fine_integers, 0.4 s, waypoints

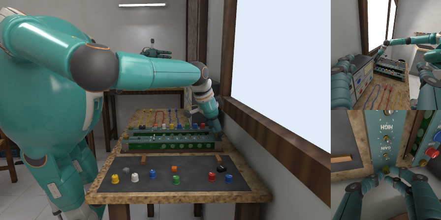R 600 -154 63, 39 26 -89, -9 97 24, 4, tips 0 -12 145, 12 15 146, -12 3 145. L 368 293 339, 29 -96 -7, -96 -29 4, 126, tips 0 75 145, 12 -74 147, -12 -74 147. Base. Camera 425 -809 314, -1 97 -25, 100 1 -2
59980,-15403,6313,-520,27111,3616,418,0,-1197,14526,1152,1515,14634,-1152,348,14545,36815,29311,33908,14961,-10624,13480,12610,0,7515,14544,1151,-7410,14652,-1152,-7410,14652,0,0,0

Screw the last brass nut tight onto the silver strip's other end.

59730,-15464,6251,5397,26171,2321,0,0,-874,14379,1151,1008,14481,-1151,350,14467,36825,29297,33940,14963,-10625,13480,12610,0,7516,14544,1152,-7410,14652,-1152,-7410,14652,3,-3,-1
